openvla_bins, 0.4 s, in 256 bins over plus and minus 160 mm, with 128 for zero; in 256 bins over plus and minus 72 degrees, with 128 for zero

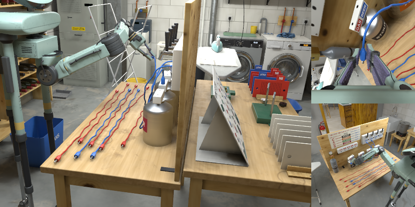R -27 -288 1834, 69 69 21, -67 72 -17, 17. Base. Camera 1458, 3 -93 -36

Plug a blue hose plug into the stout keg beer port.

143 105 88 100 121 102 0 128 128 128
